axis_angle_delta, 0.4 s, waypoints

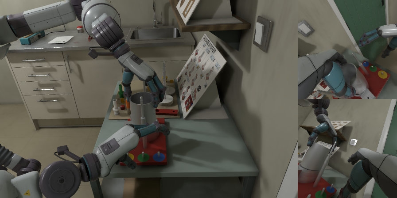R 824 -256 974, 54 51 -67, 63 28 72, 119, tips 21 -14 152, 30 130 154, 6 130 154. L 804 -73 1029, 0 0 -100, -94 35 0, 81, tips 22 -8 153, 30 -111 155, 6 -108 154. Base. Camera 875 -734 1419, -6 86 -51, 100 4 -6

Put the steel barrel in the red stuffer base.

right position: -0.1 0.1 0.0; thumb: 0.0 0.0 0.0; index: 0.0 0.0 0.0; middle: 0.0 0.0 0.0
left position: -0.1 0.2 -0.5; rotation: -0.54 -0.84 0.10 0.4; gripper: 6.5; thumb: 0.1 -2.5 -0.2; index: -0.1 1.6 0.0; middle: 0.1 0.8 -0.1
base: 0.0 0.0 0.0
